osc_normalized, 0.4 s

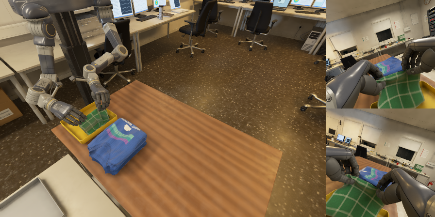R 569 -354 932, 44 40 -80, 88 1 48, 0, tips 16 41 122, 21 57 125, 4 56 125, -13 52 121, -27 54 109. L 568 -257 931, 45 -39 -81, -88 -1 -48, 0, tips 17 -40 123, 21 -55 125, 4 -54 125, -13 -50 122, -28 -51 109. Base. Camera 1228 -529 1514, -46 57 -68, 77 64 1

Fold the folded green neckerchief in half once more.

[-0.058, 0.001, -0.058, -0.012, 0.033, 0.000, 1.00, 0.000, 0.000, 0.000, 0.000, 0.000, 0.000, 0.000, 0.000, 0.000, 0.000, 0.000, 0.000, 0.000, 0.000, 0.000, -0.066, -0.002, -0.057, -0.005, 0.036, 0.000, 0.99, 0.000, 0.000, 0.000, 0.000, 0.000, 0.000, 0.000, 0.000, 0.000, 0.000, 0.000, 0.000, 0.000, 0.000, 0.000, 0.000, 0.000, 0.000]
